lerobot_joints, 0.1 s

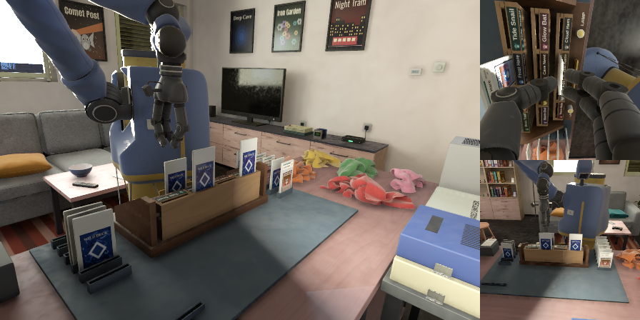R joints 146 26 -118 127 -59 42 -15, 527 -63 252, -5 -2 -100, -91 -41 5, 9, tips 0 -16 176, 15 16 178, -15 16 178. Torso joints 470. Base. Camera 1341 -219 436, -87 40 -28, 41 91 4
{"j1.pos": 146.5, "j2.pos": 26.1, "j3.pos": -118.1, "j4.pos": 127.4, "j5.pos": -59.3, "j6.pos": 41.9, "j7.pos": -14.8, "grip.pos": 6, "thumb_x.pos": 0.0, "thumb_y.pos": -15.7, "thumb_z.pos": 175.8, "index_x.pos": 15.2, "index_y.pos": 15.5, "index_z.pos": 177.7, "middle_x.pos": -15.2, "middle_y.pos": 15.8, "middle_z.pos": 177.6, "t1.pos": 469.7, "forward.pos": 0.0, "left.pos": 0.0, "turn_left.pos": 0.0}

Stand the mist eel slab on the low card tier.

{"j1.pos": 147.0, "j2.pos": 26.7, "j3.pos": -122.9, "j4.pos": 122.2, "j5.pos": -62.5, "j6.pos": 44.7, "j7.pos": -23.3, "grip.pos": 8, "thumb_x.pos": 0.0, "thumb_y.pos": -18.2, "thumb_z.pos": 176.1, "index_x.pos": 15.2, "index_y.pos": 17.4, "index_z.pos": 177.8, "middle_x.pos": -15.2, "middle_y.pos": 17.3, "middle_z.pos": 178.2, "t1.pos": 469.7, "forward.pos": -0.1, "left.pos": 0.0, "turn_left.pos": 0.0}
